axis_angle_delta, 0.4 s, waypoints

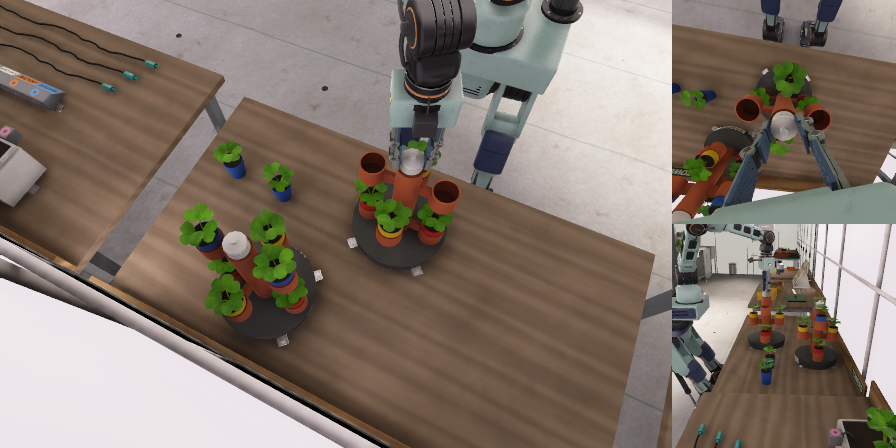R 460 -34 306, 0 1 -100, -36 93 1, 41. Base. Camera 879 36 949, -36 -20 -91, -40 91 -5

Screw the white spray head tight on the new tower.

position: 0.0 0.0 0.0; rotation: 0.00 0.00 -1.00 39.3; gripper: 3.6
base: 0.0 0.0 0.0
